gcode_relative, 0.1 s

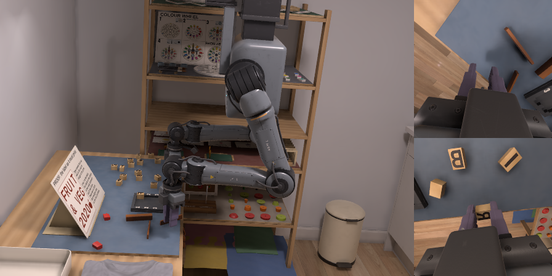R 282 -213 63, 0 0 -100, 12 -99 0, 27. L 256 218 82, 0 0 -100, 63 -78 0, 26. Base. Camera 158 1669 920, -1 -94 -33, -100 -2 8

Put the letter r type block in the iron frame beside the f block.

T1 G91 G1 X6.5 Y11.6 Z5.0 A0.0 B-0.1 C5.0 S18.9
